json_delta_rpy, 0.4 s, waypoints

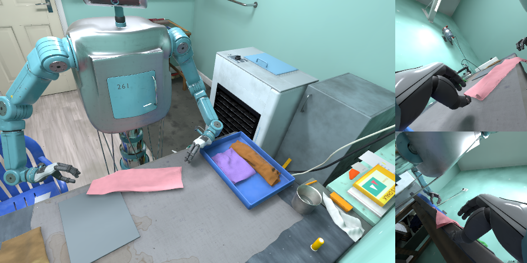R 185 -312 7, 47 73 -50, 27 42 87, 44, tips 15 17 124, 21 76 126, 4 76 125. L 353 152 50, 23 -69 -68, -45 55 -71, 24, tips 15 -27 124, 21 -66 125, 4 -66 125. Base. Camera 945 -253 814, -62 46 -64, 53 84 9

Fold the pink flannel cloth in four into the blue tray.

{"right": {"position": {"x": 6.0, "y": 5.5, "z": -1.7}, "rotation": {"roll": -0.6, "pitch": 0.5, "yaw": 1.8}, "grip": 0.55, "thumb": {"thumb_x": 0.0, "thumb_y": -6.5, "thumb_z": 0.0}, "index": {"index_x": 0.0, "index_y": 6.0, "index_z": 0.0}, "middle": {"middle_x": 0.0, "middle_y": 6.5, "middle_z": 0.0}}, "left": {"position": {"x": 0.1, "y": -0.4, "z": 0.0}, "grip": 0.26, "thumb": {"thumb_x": 0.0, "thumb_y": -0.1, "thumb_z": 0.0}, "index": {"index_x": 0.6, "index_y": -0.9, "index_z": -0.5}, "middle": {"middle_x": 0.0, "middle_y": 0.1, "middle_z": 0.0}}, "base": {"forward": 0.4, "left": 0.0, "turn_left": 0.0}}
